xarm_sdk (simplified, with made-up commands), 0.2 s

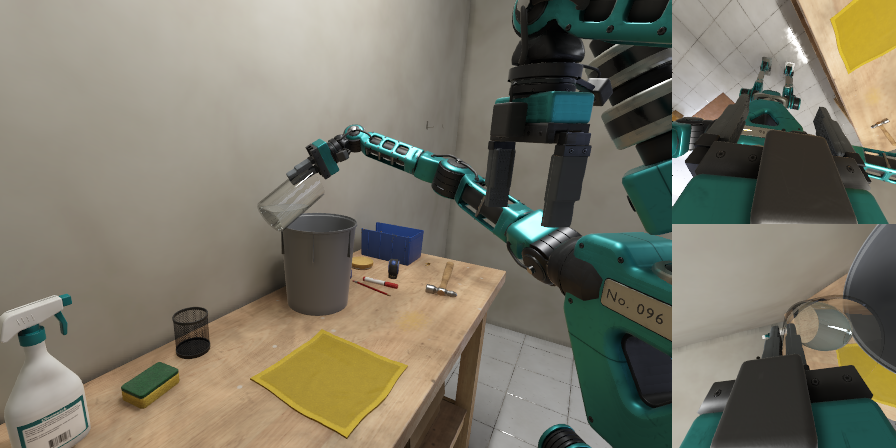R 512 -669 416, 85 11 -51, -47 -28 -84, 10. L 281 -41 463, 0 0 -100, 0 -100 0, 94. Camera 575 331 545, -18 -95 -25, -98 18 2
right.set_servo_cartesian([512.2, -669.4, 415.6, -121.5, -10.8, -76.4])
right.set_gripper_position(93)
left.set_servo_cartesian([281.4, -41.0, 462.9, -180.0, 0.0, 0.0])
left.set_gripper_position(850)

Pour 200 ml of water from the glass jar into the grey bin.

right.set_servo_cartesian([511.2, -668.7, 418.0, -121.0, -10.7, -76.5])
right.set_gripper_position(4)
left.set_servo_cartesian([280.8, -40.1, 463.1, -180.0, 0.0, 0.0])
